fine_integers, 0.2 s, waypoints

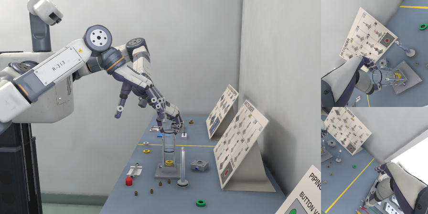R 500 -371 337, 0 0 -100, 99 17 0, 96, tips 15 -12 123, 21 106 124, 4 106 125, -13 107 122, -28 104 102. L 560 -3 184, -1 31 -95, -100 1 1, 40, tips 15 -18 124, 24 -73 125, 6 -73 125, -10 -43 56, -22 -41 51. Base. Camera 629 -1146 517, -9 98 -20, 100 9 -1
49993,-37106,33684,-20202,-24042,-17,9600,1502,-1201,12308,2109,10570,12422,396,10625,12529,-1254,10677,12160,-2812,10443,10218,55972,-275,18386,-20406,20746,3308,3992,1519,-1825,12445,2382,-7302,12533,601,-7331,12497,-1010,-4291,5597,-2181,-4144,5137,0,0,0

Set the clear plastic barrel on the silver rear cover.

49994,-37100,33697,-20201,-24041,-18,9600,1493,-1192,12310,2112,10562,12425,394,10616,12531,-1256,10666,12164,-2812,10435,10223,55974,-278,15185,-20413,20744,3282,2543,1600,-2930,12271,2296,-6649,12427,602,-6694,12323,-1023,-4321,5573,-2128,-4100,5179,0,7,1
